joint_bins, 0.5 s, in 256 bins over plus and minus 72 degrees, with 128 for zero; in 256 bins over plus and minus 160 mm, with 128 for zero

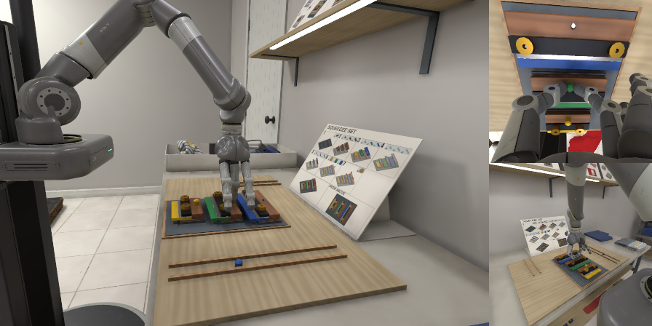R joints -35 37 -48 117 25 49 37, 537 -46 71, 1 -5 -100, 9 -99 5, 12, tips 0 -19 176, 30 110 168, 0 16 178, -30 110 168. Torso joints 734. Base. Camera 449 -776 341, 16 96 -23, 99 -16 4

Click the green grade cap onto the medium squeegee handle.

128 128 128 128 128 128 128 23 128 124 129 128 128 128 128 134 130 128 128 128 128 128 128 128
